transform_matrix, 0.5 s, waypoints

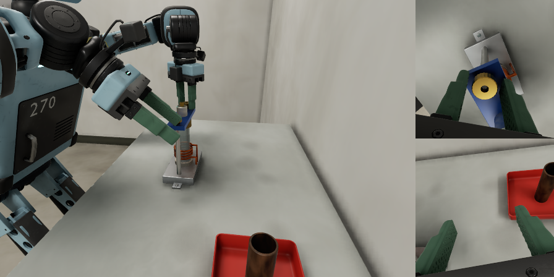R 532 -257 1099, 73 14 -67, 18 -98 -1, 70. L 489 67 1044, 1 2 -100, 79 -61 0, 38. Base. Camera 636 -626 1251, -11 90 -42, 99 12 1
right matrix: 0.660 0.184 0.728 0.532 0.115 -0.983 0.144 -0.257 0.742 -0.011 -0.670 1.099; gripper: 0.070
left matrix: 0.613 0.790 0.008 0.489 0.790 -0.613 0.017 0.067 0.018 -0.004 -1.000 1.044; gripper: 0.038
base: 0.000 0.000 0.000

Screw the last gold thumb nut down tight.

right matrix: 0.661 0.184 0.728 0.532 0.115 -0.983 0.144 -0.257 0.742 -0.011 -0.671 1.099
left matrix: 0.581 0.814 0.005 0.490 0.813 -0.581 0.017 0.067 0.017 -0.006 -1.000 1.044; gripper: 0.003
